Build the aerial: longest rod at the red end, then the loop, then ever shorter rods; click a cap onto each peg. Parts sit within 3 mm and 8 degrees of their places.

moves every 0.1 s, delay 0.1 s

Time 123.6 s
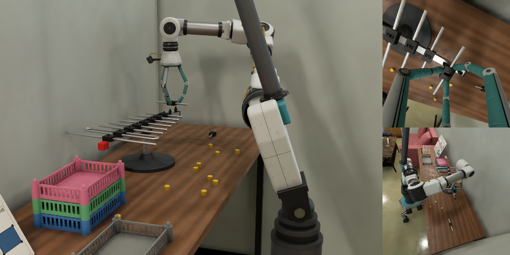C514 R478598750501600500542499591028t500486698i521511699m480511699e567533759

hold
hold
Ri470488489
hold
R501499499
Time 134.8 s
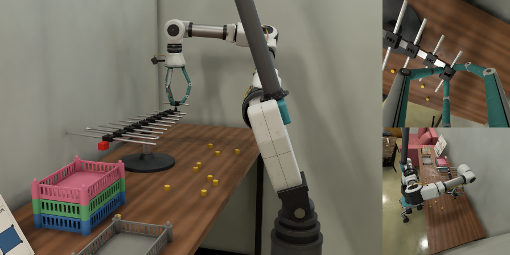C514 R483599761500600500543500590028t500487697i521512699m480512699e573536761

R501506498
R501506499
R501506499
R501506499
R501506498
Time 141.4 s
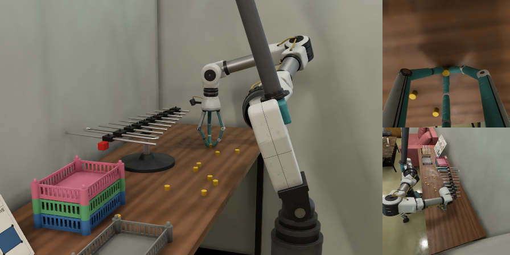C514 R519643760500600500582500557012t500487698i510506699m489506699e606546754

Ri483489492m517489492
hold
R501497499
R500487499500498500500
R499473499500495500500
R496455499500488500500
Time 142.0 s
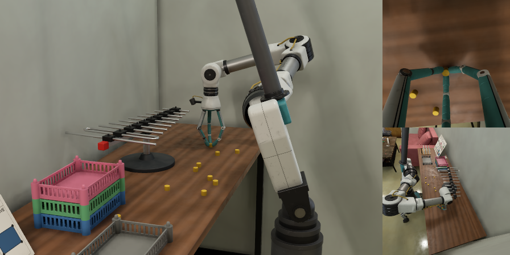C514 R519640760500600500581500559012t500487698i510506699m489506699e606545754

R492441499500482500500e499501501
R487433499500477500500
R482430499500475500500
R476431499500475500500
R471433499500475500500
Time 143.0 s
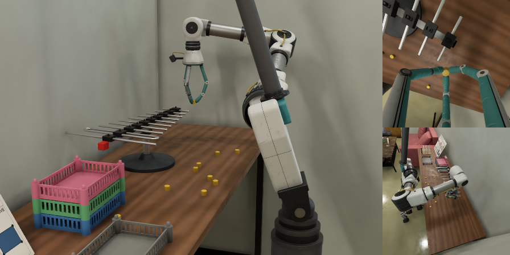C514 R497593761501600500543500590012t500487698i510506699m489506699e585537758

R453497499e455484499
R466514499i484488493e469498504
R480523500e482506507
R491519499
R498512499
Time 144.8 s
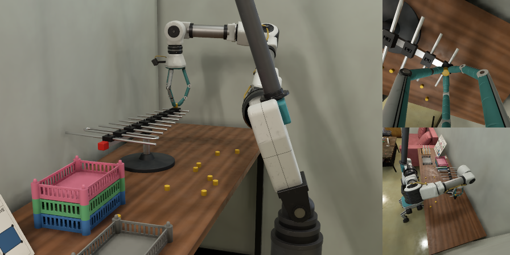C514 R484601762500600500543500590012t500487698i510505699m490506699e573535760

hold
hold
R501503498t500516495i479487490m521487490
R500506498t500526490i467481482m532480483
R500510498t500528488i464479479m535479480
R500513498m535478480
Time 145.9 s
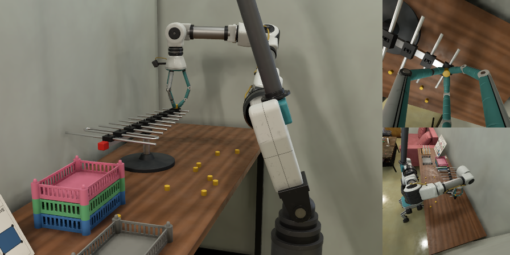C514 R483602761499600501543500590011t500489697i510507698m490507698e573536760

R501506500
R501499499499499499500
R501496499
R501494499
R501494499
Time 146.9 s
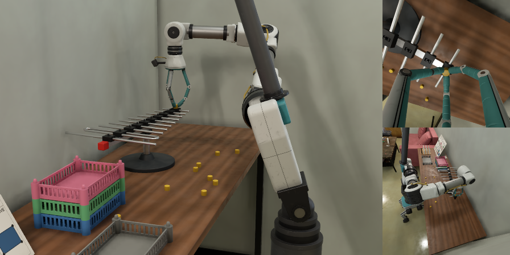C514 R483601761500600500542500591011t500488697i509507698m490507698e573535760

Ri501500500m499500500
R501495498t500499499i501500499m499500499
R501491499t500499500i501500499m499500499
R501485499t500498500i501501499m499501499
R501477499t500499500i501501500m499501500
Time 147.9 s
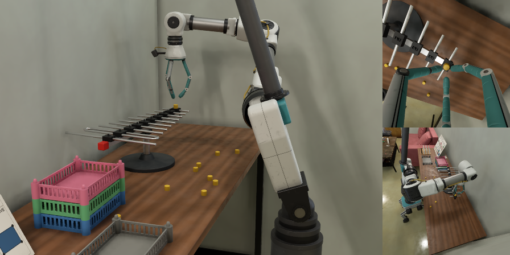C514 R483592761500600500542500591025t500481699i516510699m484510699e573531758

Rt500499501
Rm499500500
hold
B496506505
B490516515
B483529527
B476540536
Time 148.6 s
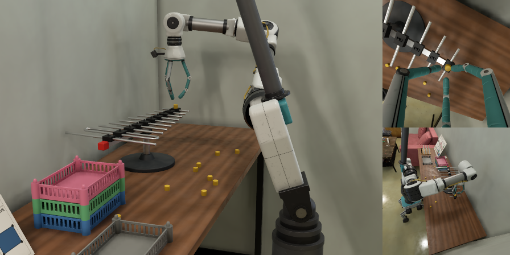C514 R482592756500600499540501592027t500480700i517510699m483510699e570531751

B471548544
B467553549
B465554552
B464554553
B466551551
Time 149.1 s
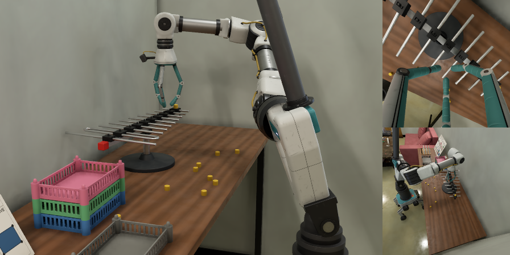C514 R475591702500600500522500598027t500480700i517510699m483510699e563530718

B470546545
B475538537
B482529528
B489518518
hold
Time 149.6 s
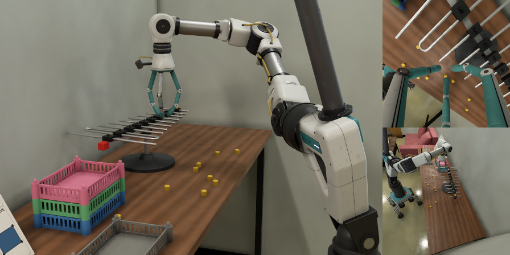C514 R476591670500600500510500599027t500480700i517510699m483510699e561532696

hold
hold
hold
hold
hold
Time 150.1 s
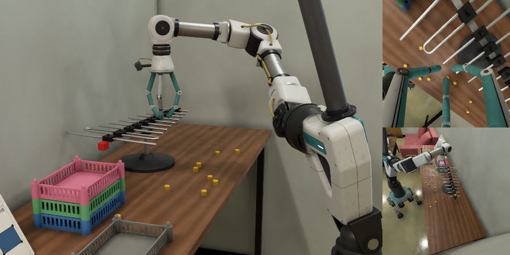C514 R475592671500600499510501600027t500480700i517510699m483510699e561531696

hold
hold
hold
hold
R505494507t500498500i503502501m498502501
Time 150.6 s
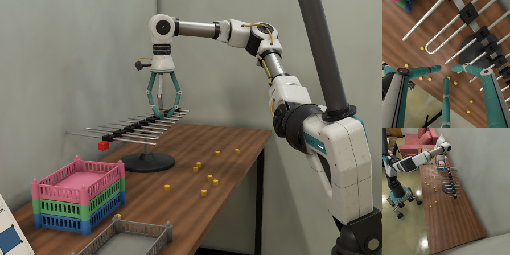C514 R476592669500600500510500600027t500480700i517510699m483510699e561531696

R509491516
R517494533i502501500m498501500
R525500546500501500500
R532509555500502500500
R536514557500503500500e536529519
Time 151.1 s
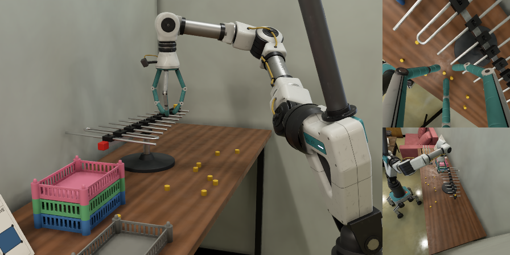C514 R482591682500600500511500599032t500478700i519511699m481511700e569537700

R539519556501504500500e540524514
R541521555501504499500
R543523553501504499500
R545524551501504499500
R546526550501504500500
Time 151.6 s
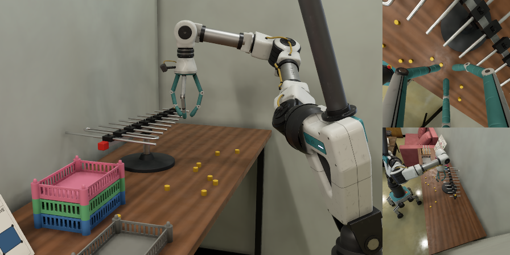C514 R498600704500600499516501599032t500478700i519511699m481511700e587545704

R548527548501504500500
R549528546500504500500
R550528544500504500500
R551529542500504500500
R552530540501504500500
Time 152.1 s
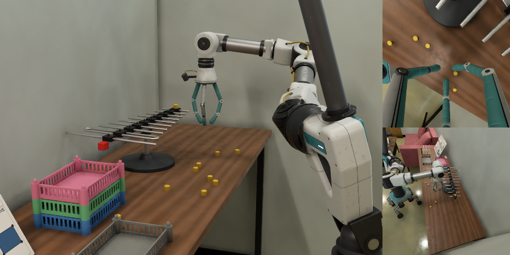C514 R517611722499600499521501598032t500478700i519511699m481511700e605549702

R554532538501504499500
R554533536501504499500
R554534533500504499500
R551535528500503500500
R542532521e524518495
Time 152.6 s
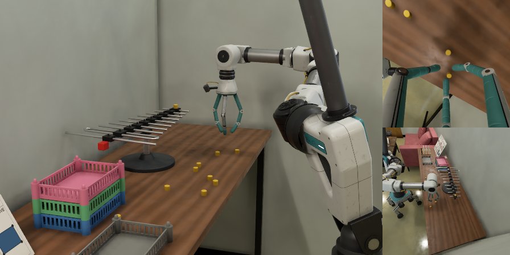C514 R537624736500600500526500597032t500478700i519511699m481511700e619553697

R531527514
R518518507
hold
hold
hold
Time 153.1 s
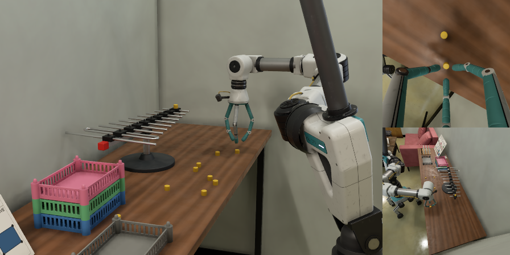C514 R545632740500600500527500596032t500478700i519511699m481511700e625557696

hold
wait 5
R500506499
R499515499
R499523499
R500526499t500503500i498499500m503499500
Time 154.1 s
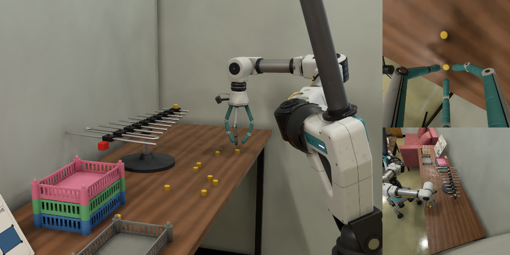C514 R545636740500600500527500596032t500478700i519511699m481511700e624558697

R501522499t500503499i497498499m503498499
R501516499t500508497i491495497m509495497
R501509499t500501500i500500501m501500500
R501504499t500504499i496498499m505497499
Rt500498502i502501502m498501502
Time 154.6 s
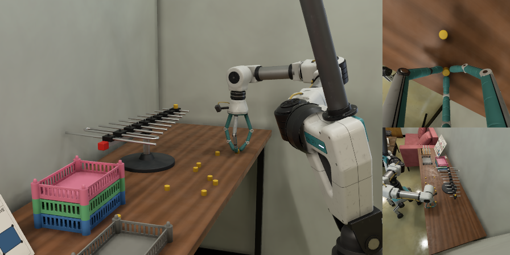C514 R545643740500600500527500596020t500484698i515508699m486508698e624560697

Rt500502500i496498499m503498500
Rt500499501i500500501m499500501
hold
Rt500506498i493496498m507496498
Rt500502500i499499500m501500500
Rt500501500i498499500m502499500
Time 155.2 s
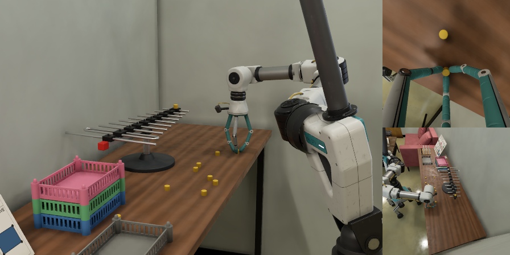C514 R545643740500600500527500596015t500486699i512507699m489506699e624560697

Rt500506498i491495497m509495497
Rt500513495i484491493m516491493
Rt500514495i483490492m517490492
Rt500512496
hold
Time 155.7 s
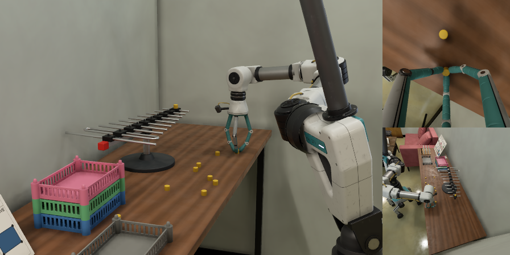C514 R545643740500600500527500596012t500487698i510506698m490506698e624560697

hold
R500487499
R498474500
R493456501500501500500e490490502
R487443502500502500500e484486503
R479437502500503500500e475483506
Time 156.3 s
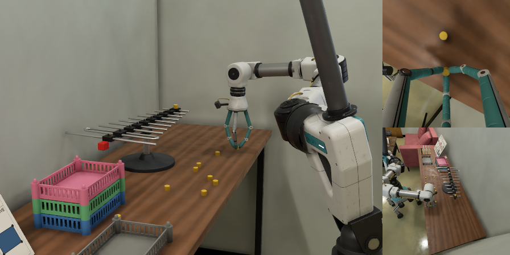C514 R544635740500600500527500596012t500487698i510506698m490506698e623556697

R472436502500503500500e467480509
R464438503500504500500
R458442505500504500500
R452446505500504500500
R448451506500504500500
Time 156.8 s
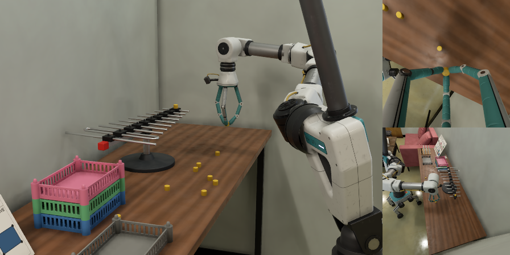C514 R531611742500600500532500595012t500487698i510506698m490506698e608548700

R445455506501504500500
R442459507501504501500
R439464507501505501500
R437470507500505501500m515489493
R439478507
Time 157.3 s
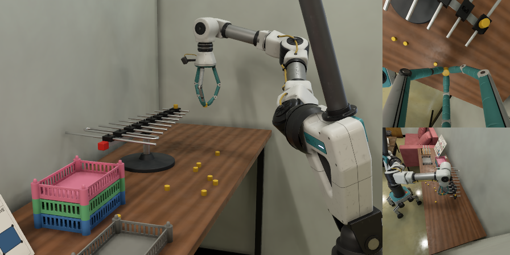C514 R505593746500600500538500593012t500487698i510506698m490506698e582541703

R441485507500504500500e424501496
R444495507e427505493
R446506506500503501500
R455517505
R469523504501501501500
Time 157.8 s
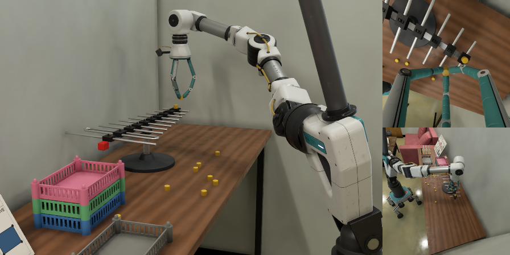C514 R485591749501600499542500591012t500487698i510506698m490505698e556542701

R484521502
R494514500
hold
hold
hold
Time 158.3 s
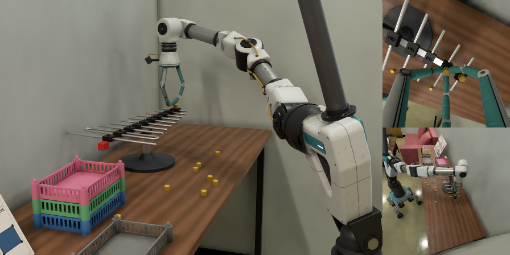C514 R478597750500600500542500591012t500487698i510506698m490505698e552544701

hold
R502500498
R503502498
R503504498
R503505498
R503506498
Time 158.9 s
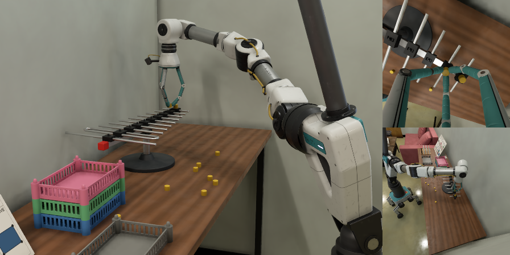C514 R478598750500600500542500591012t500487698i510506698m490505698e553545701

R502506498
R502505498
hold
hold
hold
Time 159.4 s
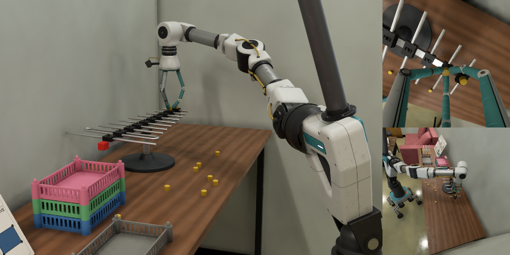C514 R478601750500600500542500591012t500487698i510506698m490505698e554546702

R502499498i485489494m516490493
hold
hold
hold
hold
R503499497i484491493
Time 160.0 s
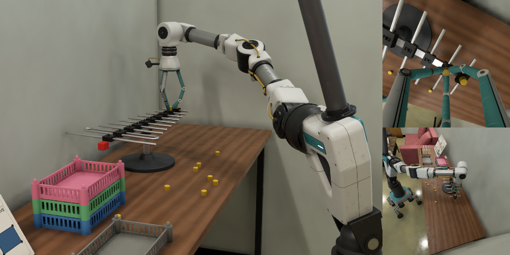C514 R478601750500600500542500591012t500487698i511505699m490506698e554546702

hold
hold
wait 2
R502502498t500520492i474484487m525484487
R502506498t500527489i466480481m534479481
R502509498t500527488i465479480m534479480
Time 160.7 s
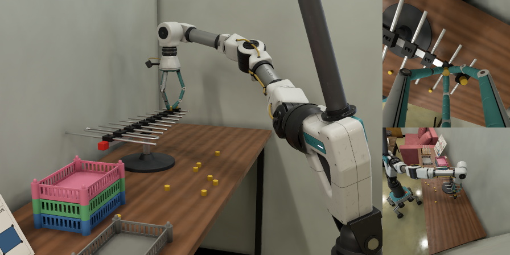C514 R478601750500600500542500591011t500488698i510506698m490506698e554546702

R502511498
R502513498t500526489
R502514498
Rt500526489m534479482
hold
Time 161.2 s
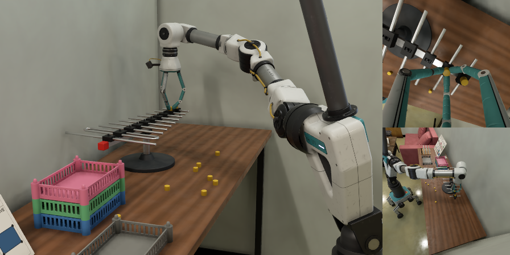C514 R479602750499600501542500591011t500489697i511507698m492506697e555546703

R501512499
hold
hold
hold
R502506499
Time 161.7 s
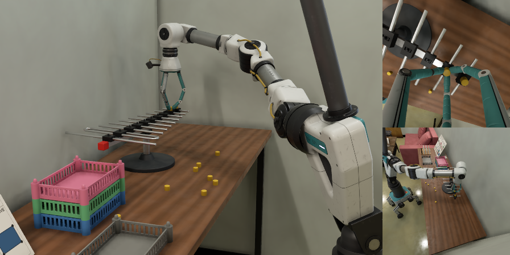C514 R479602750499600501542499591011t500489697i511508698m492507697e555546703

R502500498
R502496498
R502495498
R502495497
R502495497
Rt500526489i465479481m534479481
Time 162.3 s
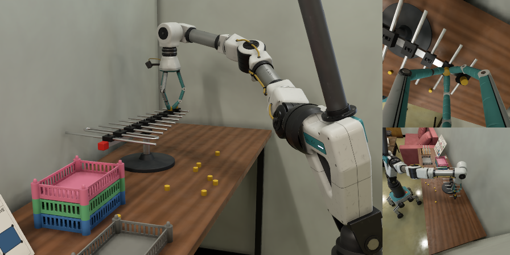C514 R478601750500600500542500591011t500489697i511507698m492506698e554546702

hold
hold
R503497497t500513495i481488492m518489492
Rt500499500i500499500m500500501
Ri501500500m499500500
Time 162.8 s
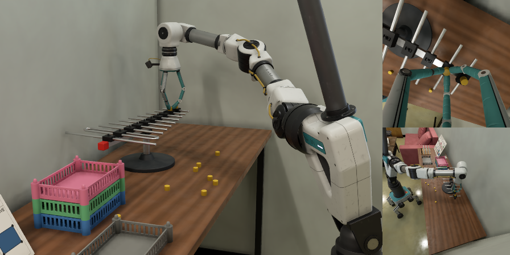C514 R478601750500600500542500591012t500489697i511508699m491507698e555545702

R502496498t500499500i501500500m499500500
R502491498t500498500i500500499m499500499
R503486498i500500499m499501499
R511480495t500499500
R521479492t500497501i503502501m495502501
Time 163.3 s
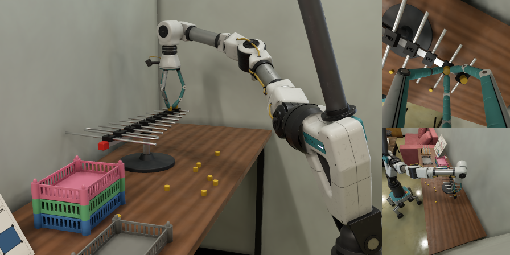C514 R479598749500600500542500591017t500486697i513509698m489508698e555544701

R534486488t500494502i505502501m493503502e532494504
R544495484t500494502i505502501m494502501e547491504
R552507481t500496501m496501500e559491503
R559518479e566496503
R562527479t500499500
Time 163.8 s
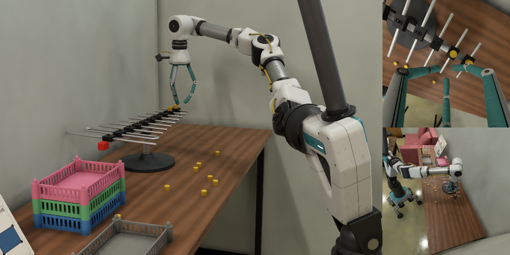C514 R492595744500600501542499591030t500479699i519511699m481511699e575539702

R563536478t500499500
R560543479
R556548480e557521499
R549553482e549523499
R541558485
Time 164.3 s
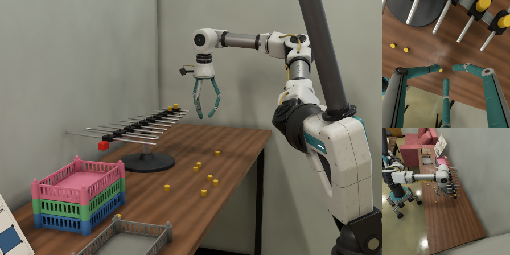C514 R516611737500600501542499591032t500478699i519511699m481511699e602544701

R531558488
R520550492
R511537495
hold
R503509498
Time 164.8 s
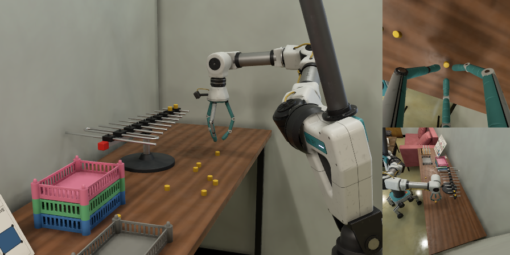C514 R525631733500600500542500591032t500478699i519511699m481511699e610549700

hold
hold
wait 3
R500498500
hold
R500498500
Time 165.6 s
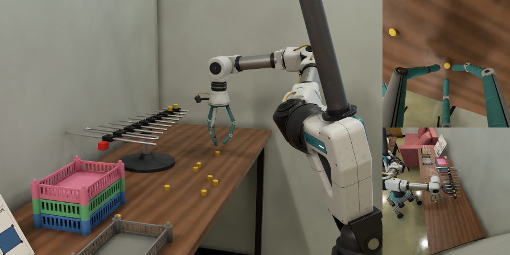C514 R526632733500600500542500591032t500478699i519511699m481511699e610549700

R500498500
hold
hold
hold
R501506500
R500515500
